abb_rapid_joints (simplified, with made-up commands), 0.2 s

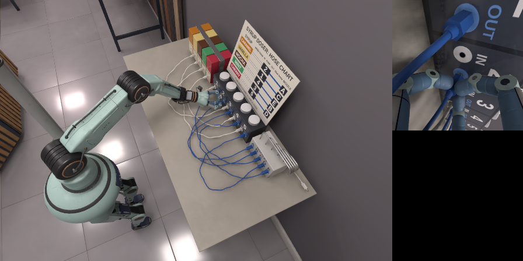R joints -23 65 76 61 -48 -13, 754 159 53, 88 -32 -36, 20 -44 88, 8, tips 0 -15 133, 4 2 128, -13 9 134. Torso joints 316. Base. Camera 317 -497 1086, 19 45 -87, 92 -40 -1
MoveAbsJ [-23.3,64.7,76.1,60.5,-48.0,-13.2], v10, fine, tool0;
g_MoveTo 8.2;
Set_thumb [0.0,-15.3,133.1];
Set_index [4.0,2.3,127.5];
Set_middle [-13.5,9.4,133.6];
Set_torso [316.0];
Set_base [0.0,0.0,0.0];

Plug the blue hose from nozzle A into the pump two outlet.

MoveAbsJ [-23.2,64.6,76.2,60.0,-47.9,-13.2], v10, fine, tool0;
g_MoveTo 15.5;
Set_thumb [0.0,-19.1,133.1];
Set_index [7.3,3.9,127.6];
Set_middle [-16.3,11.2,133.6];
Set_base [0.1,0.0,0.0];
